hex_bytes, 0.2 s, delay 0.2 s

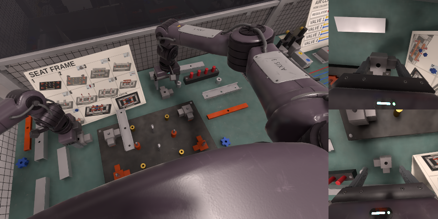R 13 636 510, 0 100 0, -94 0 -34, 93. L -367 661 236, 0 100 0, -34 0 94, 68. Base. Head -20 60. Camera 707, 0 87 50, 100 0 0

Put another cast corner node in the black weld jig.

8008008008008008002696DA637791800800800779800800800800800
